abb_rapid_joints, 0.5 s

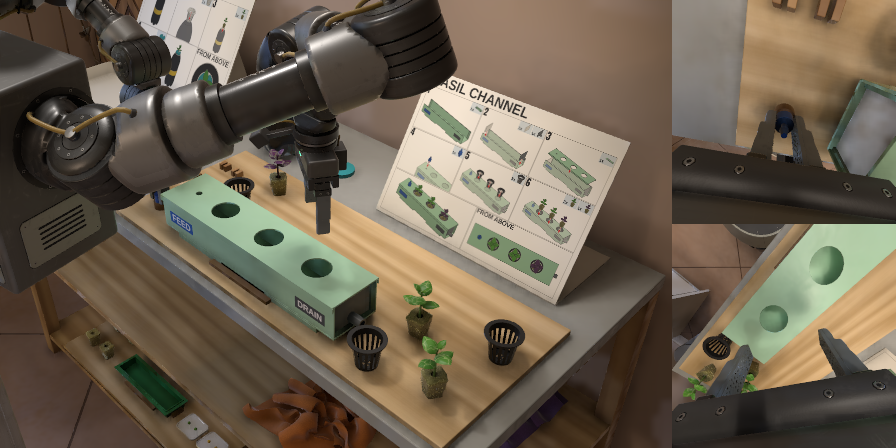R joints 126 51 -127 135 -70 11 -150, 390 -339 995, 0 0 -100, 67 74 0, 82. L joints 98 8 -122 111 -58 -3 0, 433 88 842, 0 0 -100, -17 -99 0, 20. Torso joints 731. Base. Camera -425 -947 1682, 67 47 -57, 58 -82 0
T_ROB_R: MoveAbsJ [126.3,51.1,-126.7,134.9,-69.8,10.6,-149.7], vmax, fine, tool0;
T_ROB_R: g_MoveTo 81.7;
T_ROB_L: MoveAbsJ [97.7,7.7,-122.0,110.5,-58.5,-2.8,-0.1], vmax, fine, tool0;
T_ROB_L: g_MoveTo 20.3;
Set_torso [730.9];
Set_base [0.0,0.0,0.0];

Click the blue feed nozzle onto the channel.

T_ROB_R: MoveAbsJ [126.2,51.3,-126.7,134.8,-69.8,10.6,-149.8], vmax, fine, tool0;
T_ROB_L: MoveAbsJ [105.7,5.9,-115.5,113.0,-62.5,5.7,5.1], vmax, fine, tool0;
T_ROB_L: g_MoveTo 8.8;
Set_base [0.2,0.0,0.0];
